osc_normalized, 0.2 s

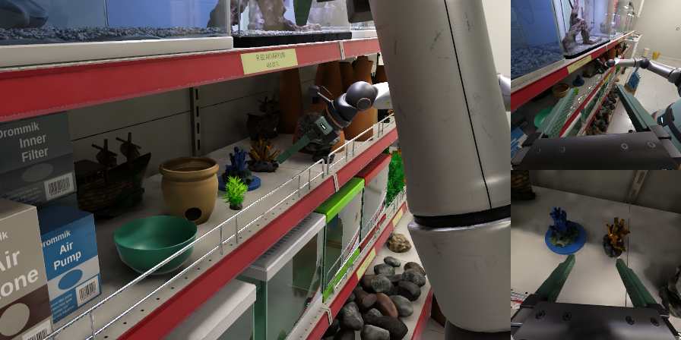R 704 -268 63, 75 11 -66, 15 -99 0, 80. L 394 265 385, 43 -86 -26, -87 -47 12, 80. Camera 218 785 369, 46 -84 -29, -88 -48 0

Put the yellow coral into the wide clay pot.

[0.016, -0.044, -0.012, -0.005, -0.019, 0.000, -1.00, 0.000, 0.000, 0.000, 0.000, 0.000, 0.000, -1.00]
